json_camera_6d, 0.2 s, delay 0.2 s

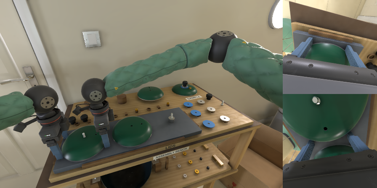R -146 172 543, 6 88 47, -26 -44 86, 90. L -307 200 507, 3 88 47, -28 -44 85, 90. Base. Camera 455, -4 -88 -47
{"right": {"position": [-0.146, 0.172, 0.543], "rotation": [-0.963, 0.173, -0.207, -0.264, -0.444, 0.856], "gripper": 0.090}, "left": {"position": [-0.307, 0.200, 0.507], "rotation": [-0.960, 0.158, -0.230, -0.277, -0.444, 0.852], "gripper": 0.090}, "base": [0.000, 0.000, 0.000]}

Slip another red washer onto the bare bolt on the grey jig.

{"right": {"position": [-0.144, 0.136, 0.547], "rotation": [-0.961, 0.166, -0.221, -0.273, -0.443, 0.854], "gripper": 0.090}, "left": {"position": [-0.311, 0.192, 0.501], "rotation": [-0.960, 0.167, -0.223, -0.275, -0.445, 0.852], "gripper": 0.090}, "base": [0.000, 0.000, 0.000]}
